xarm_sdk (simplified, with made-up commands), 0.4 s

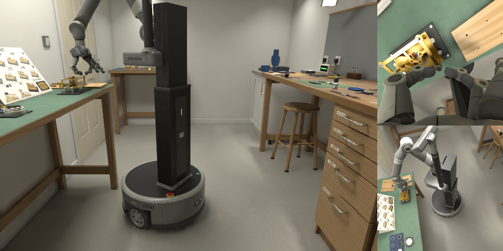R 400 271 983, 0 0 -100, -1 -100 0, 19, tips 0 -22 158, 30 124 157, 0 20 160, -30 124 158. Base. Camera -1026 1202 1130, 53 -79 -30, -83 -56 0
arm.set_servo_cartesian([399.6, 270.6, 982.6, -179.9, -0.1, -0.6])
arm.set_gripper_position(103)
arm.move_thumb(0.0, -22.3, 157.8)
arm.move_index(30.3, 123.7, 157.2)
arm.move_middle(0.0, 19.6, 160.0)
arm.move_ring(-30.3, 123.8, 157.7)
base.move(0.0, 0.0, 0.0)

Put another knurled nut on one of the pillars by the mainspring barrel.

arm.set_servo_cartesian([462.7, 258.6, 994.3, -180.6, 0.0, 19.1])
arm.set_gripper_position(106)
arm.move_thumb(0.0, -22.7, 157.8)
arm.move_index(30.3, 124.2, 156.7)
arm.move_middle(0.0, 19.0, 159.9)
arm.move_ring(-30.3, 124.0, 157.5)
base.move(0.2, 0.0, 0.0)
